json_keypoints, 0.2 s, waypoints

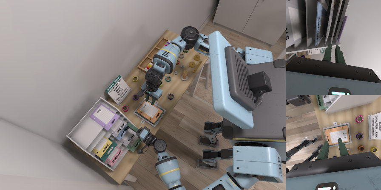R 545 -41 214, 11 23 -97, 91 -42 0, 30. L 638 116 190, 90 -44 -1, 1 1 100, 13. Base. Camera 417 404 1224, 16 -42 -89, -98 -18 -9
{"right": {"points": [532.0, -68.9, 329.8, 522.3, -30.7, 213.8, 567.6, -51.8, 213.8]}, "left": {"points": [529.8, 168.5, 190.6, 637.9, 116.1, 206.5, 637.5, 115.7, 173.4]}, "base": [0.0, 0.0, 0.000]}

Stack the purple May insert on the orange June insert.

{"right": {"points": [531.8, -69.1, 329.8, 522.1, -30.8, 213.7, 567.3, -51.9, 213.7]}, "left": {"points": [569.3, 187.4, 212.2, 677.5, 135.8, 229.3, 677.4, 135.2, 196.2]}, "base": [-0.1, 0.2, 0.000]}
